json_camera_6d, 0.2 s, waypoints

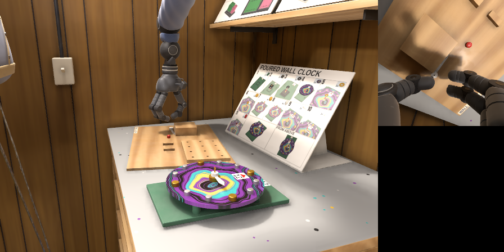R -78 -26 1152, -3 97 24, -73 14 -67, 22, tips 0 -23 158, 15 22 161, -15 21 160. Camera 337, 0 -96 -27
{"arm": {"position": [-0.078, -0.026, 1.152], "rotation": [0.680, 0.201, -0.705, -0.732, 0.144, -0.666], "gripper": 0.022, "thumb": [0.000, -0.023, 0.158], "index": [0.015, 0.022, 0.161], "middle": [-0.015, 0.021, 0.160]}}

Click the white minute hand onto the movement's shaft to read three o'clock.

{"arm": {"position": [-0.078, -0.013, 1.174], "rotation": [0.621, 0.216, -0.753, -0.783, 0.139, -0.606], "gripper": 0.022, "thumb": [0.000, -0.023, 0.158], "index": [0.015, 0.021, 0.161], "middle": [-0.015, 0.021, 0.160]}}
